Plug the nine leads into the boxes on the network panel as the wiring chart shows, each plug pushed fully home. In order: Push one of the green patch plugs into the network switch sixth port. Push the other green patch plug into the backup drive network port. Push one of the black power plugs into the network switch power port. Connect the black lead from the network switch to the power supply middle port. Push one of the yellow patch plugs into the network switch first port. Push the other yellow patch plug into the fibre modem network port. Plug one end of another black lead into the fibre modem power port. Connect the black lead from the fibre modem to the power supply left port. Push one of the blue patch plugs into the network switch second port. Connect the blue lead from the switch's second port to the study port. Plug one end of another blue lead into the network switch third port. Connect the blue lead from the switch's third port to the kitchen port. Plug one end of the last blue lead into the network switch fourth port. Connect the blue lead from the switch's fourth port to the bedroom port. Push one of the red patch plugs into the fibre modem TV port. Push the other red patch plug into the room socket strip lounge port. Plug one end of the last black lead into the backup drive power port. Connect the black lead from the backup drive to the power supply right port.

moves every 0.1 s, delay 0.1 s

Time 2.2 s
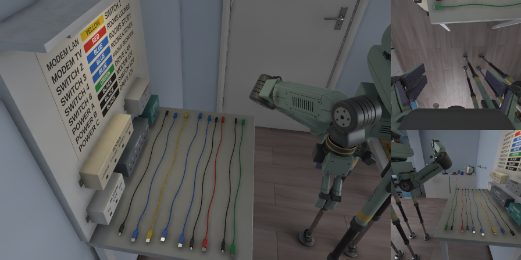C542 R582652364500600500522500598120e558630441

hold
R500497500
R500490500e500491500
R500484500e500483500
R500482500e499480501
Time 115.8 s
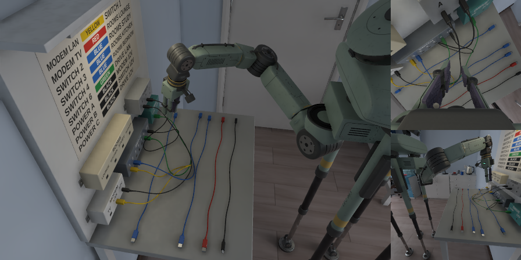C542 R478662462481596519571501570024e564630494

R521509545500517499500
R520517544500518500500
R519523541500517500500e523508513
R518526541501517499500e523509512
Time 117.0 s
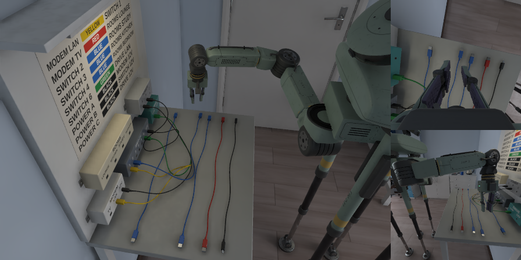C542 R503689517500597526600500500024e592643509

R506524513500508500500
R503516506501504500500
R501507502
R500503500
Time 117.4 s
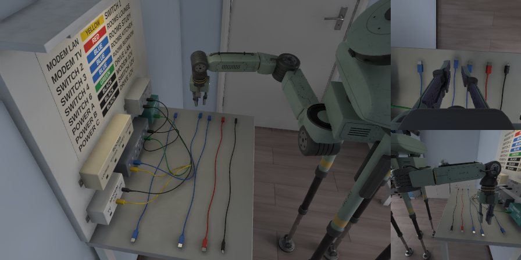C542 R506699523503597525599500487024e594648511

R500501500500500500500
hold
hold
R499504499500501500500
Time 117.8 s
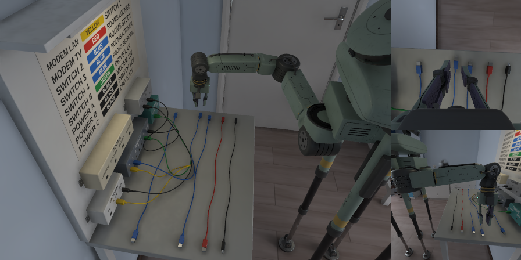C542 R506700524503597526599500487024e594649511

R499510498500502500500
R499519497500503500500e498506501
R499525496500503500500e497507501
R499527495500503500500
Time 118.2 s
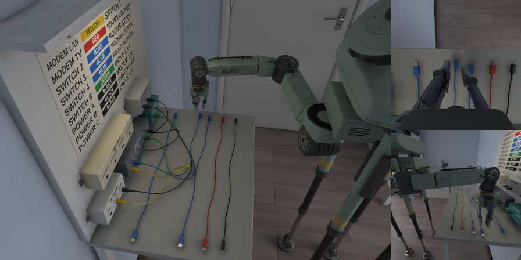C542 R506706523504597526599500483024e594650511

R499525496
R499521498500501500500
R500516499
R500511500
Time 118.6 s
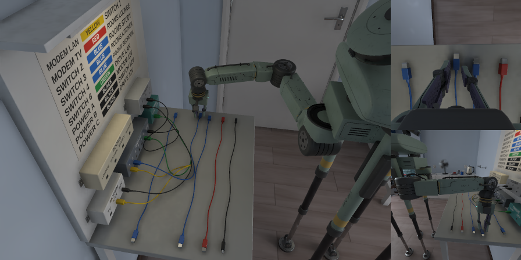C542 R506716521505597525598500481024e593655512

R500506500
hold
R500501499
R500501500500500500476
hold
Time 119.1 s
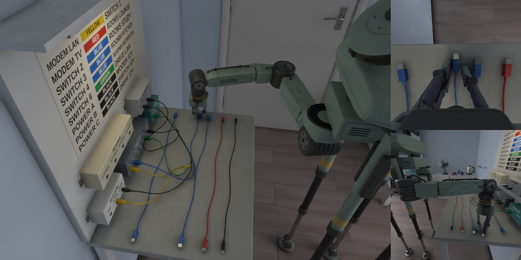C542 R506718521505597526598500481024e593657512

hold
hold
hold
hold
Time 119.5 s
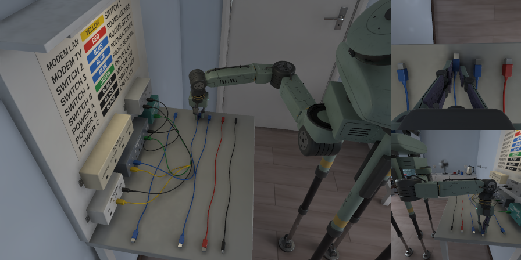C542 R506718521505597526598500481014e593657512

hold
hold
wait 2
R500495500
R500488500
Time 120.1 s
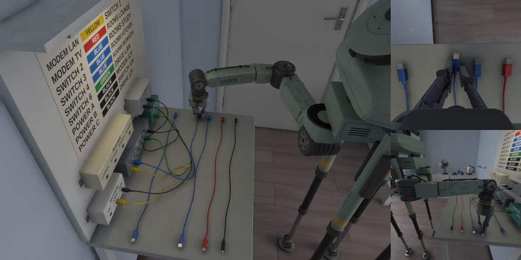C542 R506718521505597526598500481014e593657512

R500474499500497500500e502484498
R499464497500494500500
R496457490500491500500
R493458482500488500500
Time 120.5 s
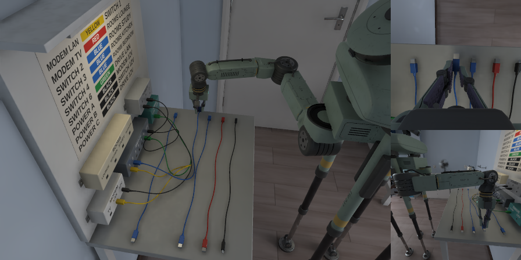C542 R505705520503597526599500487014e593651511

R488462472500485500500e492480494
R485464464500483500500e488480493
R483466460500482499500e484482492
R483467459500482499500e482484491
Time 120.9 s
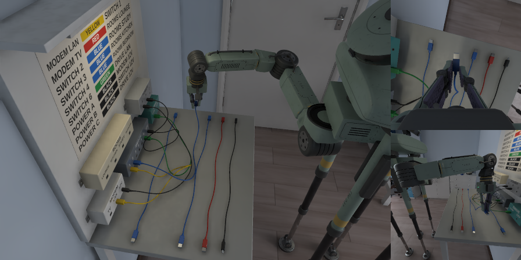C542 R500689507497596526599500510014e590643509

R483468459500482500500e482485491
R483467459500482500500e481486490
R483467460500482500500e480484488
R483469460499482500500
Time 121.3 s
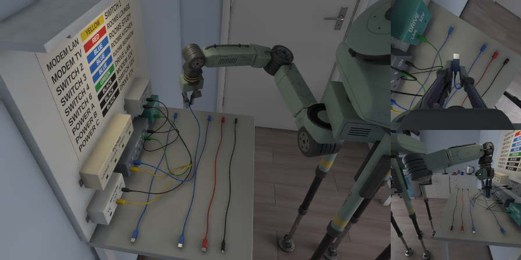C542 R492674489491596525593500537014e582636505

R483472459500483500500
R481475457500482500500
R480482454500482500500e474491484
R480490452500482501500e474493483
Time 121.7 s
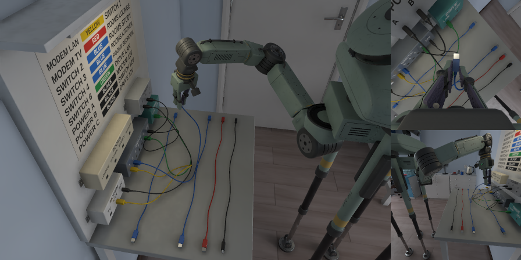C542 R484663471485596521580499560014e572631499

R479495450500482501500e472496482
R479498451500483500500e472499482
R478499451500482500500e470500480
R478499450499482501500e471501478
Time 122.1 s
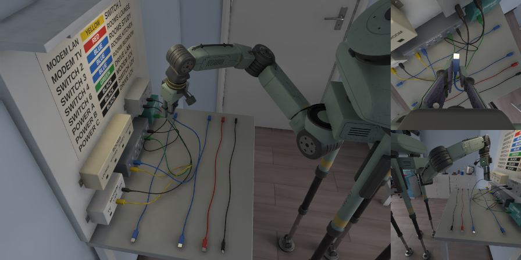C542 R475660450479596517561499579014e560629491

R479499451499482501500e472502477
R479499451500482501500e472502475
R478502454500483501500e473503474
R476506459500484501500e475505475
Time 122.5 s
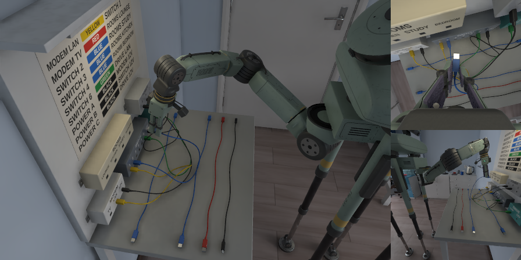C542 R466660428475596511537499593014e547629481

R474512471500486501500e479510480
R473517485499488501500e483513487
R477516496499493500500e490511493
R483510502500497500500
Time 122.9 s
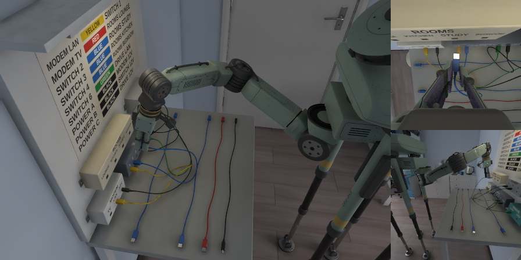C542 R455666418474596505519500598014e537633471

R490504503
R495501502
R498500501500500501500
hold
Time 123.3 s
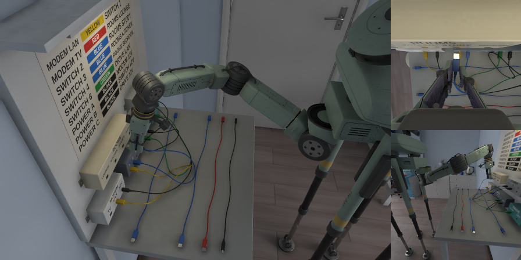C542 R451667418474596505517500598014e535635469

hold
R499500500
R498500500
R496500500
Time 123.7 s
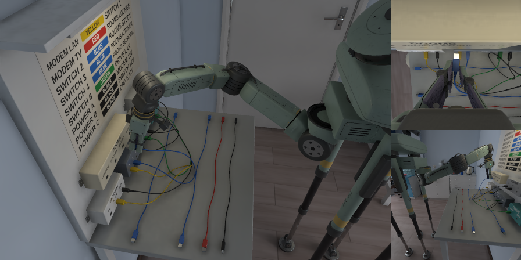C542 R450667418473596505517500599014e535635470

R495500501
R494500501
R494500501
R495500501
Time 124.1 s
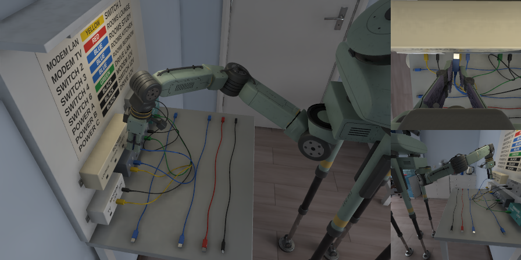C542 R448667419473596505517500599014e534635468

R495500501
R494500501
R493500501
R493500501
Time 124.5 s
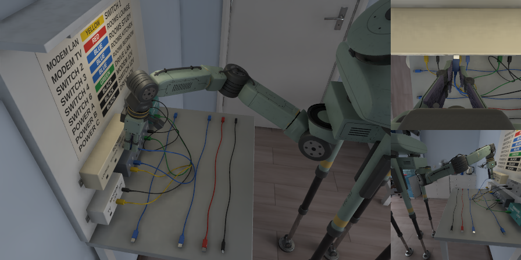C542 R446667419474596505517500599014e533635467

R492500502
R491500502
R491501502
R493500501
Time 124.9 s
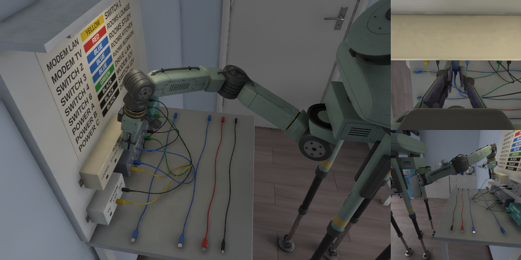C542 R445667419475597505517500599014e531636465

hold
R493501501
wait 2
R496500501
R499500500500500502510
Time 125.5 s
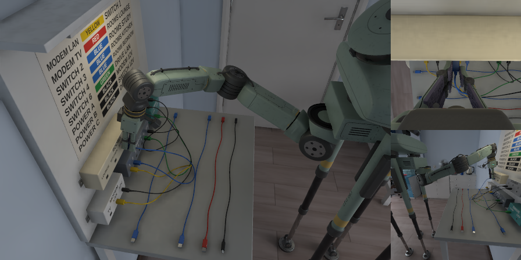C542 R445667419475597505517499599014e531636464

R500500500
hold
hold
hold
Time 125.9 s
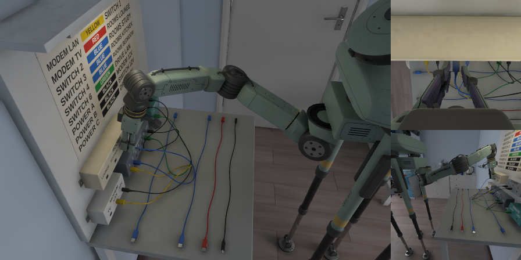C542 R444667419474596505517500599024e531636465

R503496500
R506492499
R513485498500498500500
R520481496500496500500e512488509
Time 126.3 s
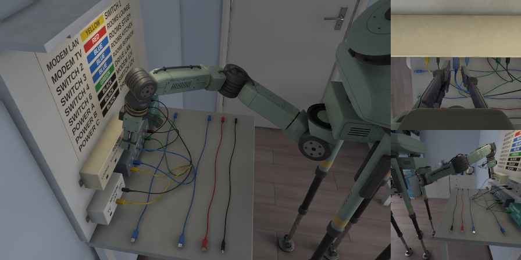C542 R446665419473596505517500599024e532635466

R526482494500492500500
R528485491500487500500
R521493486499483499500
R511501481500482499500
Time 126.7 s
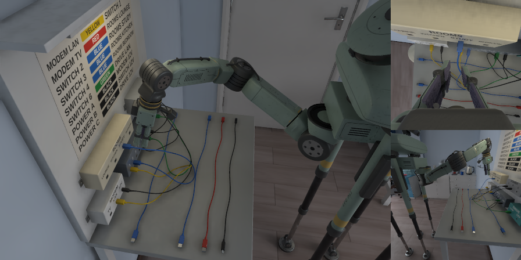C542 R457657416472596501502500600024e537631471

R503508477500481499500e494507496
R497512477500481499500e491509493
R495516478500481500500e490512493
R495518478500480500500e490514494
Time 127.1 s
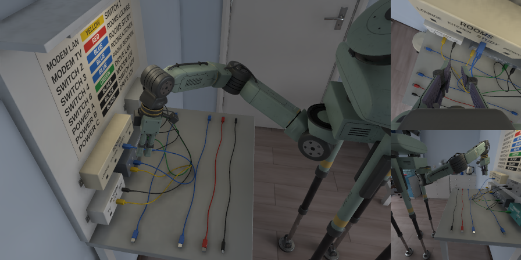C542 R458661407474596493474500597024e535634470

R496519479500480500500e490514493
R496518479499481500500e490515493
R496518478500481500500e490514491
R495518479500481500500e489514489
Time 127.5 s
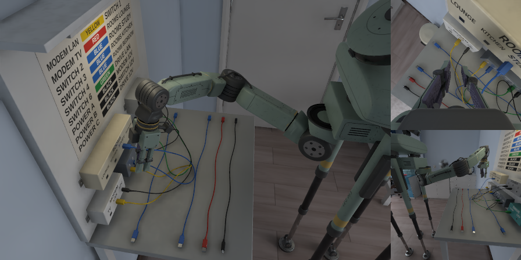C542 R456669397477596486447500585024e531640466

R495518478500481500500e490513488
R495518479500482500500
R496518479500481500500
R496519479500481500500
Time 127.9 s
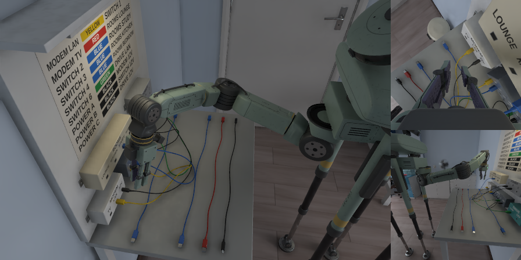C542 R454677388483597480425500566024e526646461

R495518479500482500500
R495518478500481500500
R496518478500481500500
R496518479500481500500e492508480
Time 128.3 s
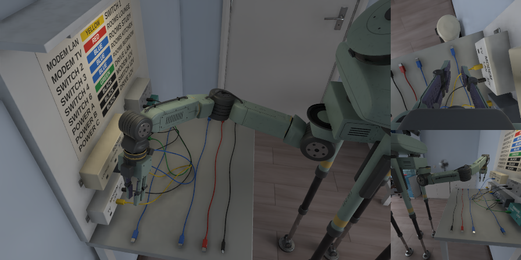C542 R452685378489597476409500542024e521652453

R496519480500482500500e494508482
R496521482500482501500e494510483
R497524487500485501500
R498522493500488500500
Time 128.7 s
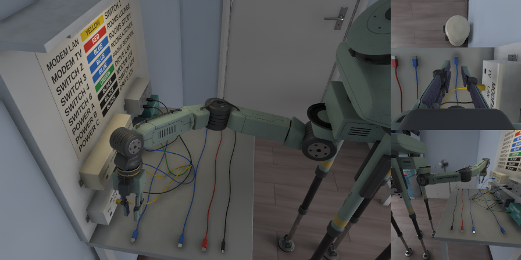C542 R450694370496597475401500516024e518656445

R499515497500493500500
R500507499
hold
R500501501500500500500
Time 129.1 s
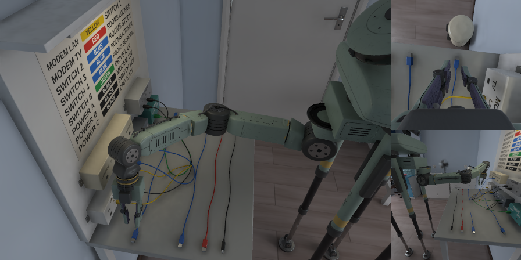C542 R450700369498597475400500507024e517660443

hold
hold
R500504501500501500500
R500510501500503500500
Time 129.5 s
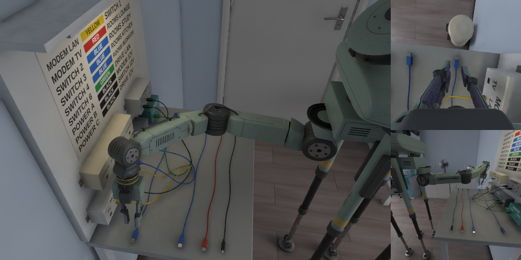C542 R450700369498597475400500507024e517660443

R500518502500505500500
R500525502500506500500
R500528502499506500500e501512508
R500526502500505500500
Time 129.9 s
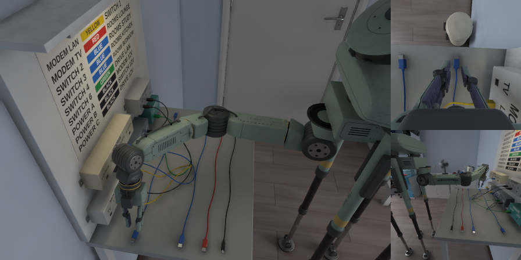C542 R450709370497597475401500514024e518664445

R500520502
R501515500500501500500
R501511501
R500506500
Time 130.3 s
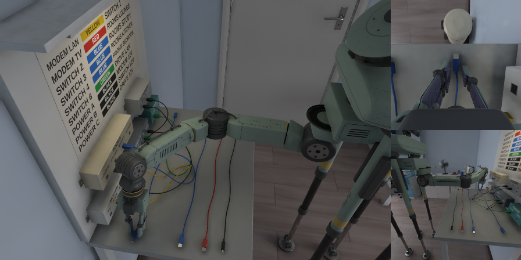C542 R450717370496597475402500518024e518669447

hold
hold
R500501500500500500476
hold
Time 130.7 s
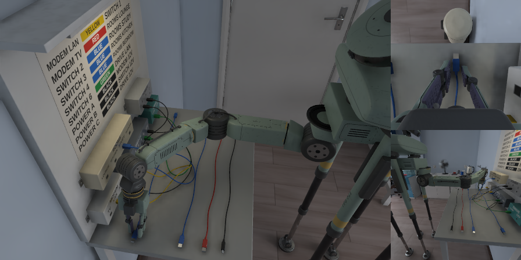C542 R450718370496597475402500518024e518669447

hold
hold
hold
hold
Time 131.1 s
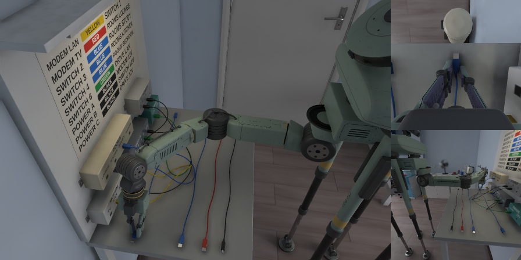C542 R450718370496597475402500518014e518669447

hold
hold
R500495500
R500487500500501500500
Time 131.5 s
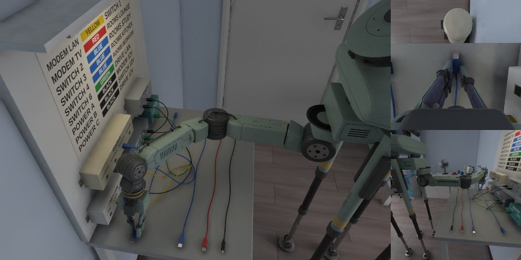C542 R450718370496597475402500518014e518670447

R500473500500503500500
R500461500500506500500
R501453503500509500500e502474501
R502450508500512500500e504471505
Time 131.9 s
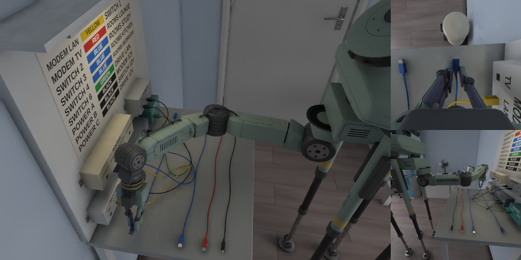C542 R450705371494597475403500525014e518665447

R504452518500515500500e508473514
R506457528500517500500e511477522
R507459536499519500500e513479527
R508462539500519499500e515479526
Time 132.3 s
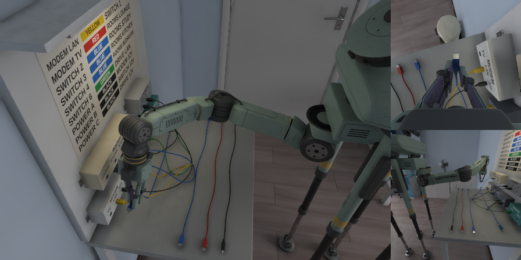C542 R452685380487596477412500547014e521653453

R508463540500519499500e516480525
R509463540500519499500e517479523
R508464541500519500500e518479522
R509467542501519500500e519481521
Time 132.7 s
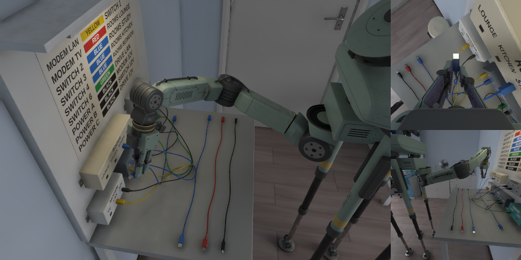C542 R456668398481596481429500570014e528644464

R509475545500519500500e520485523
R510483548500519499500e522490525
R510495550500519499500e523496527
R509506547500519500500e523501528
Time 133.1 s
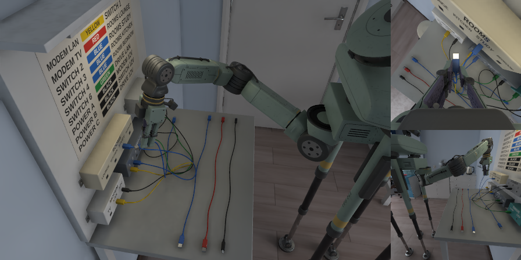C542 R460658417477596487452500588014e538638475

R507521538500520500500e520508526
R505535527501519500500e515512521
R503547519501519499500e511517518
R503553515500519500500e509519516
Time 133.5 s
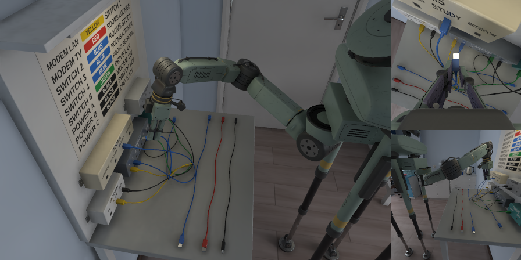C542 R463670432474596495480499598014e547641486

R501553512500519500500
R497551511500518500500
R489546509500515500500
R483538507500511500500e491515496
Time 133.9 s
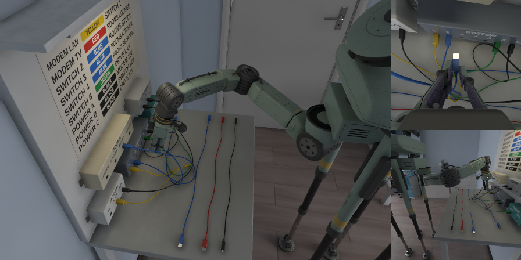C542 R463692438473596502507500600014e549650491

R482526504500507500500e491509494
R484514502500504501500e492505494
R489505502
R495501501
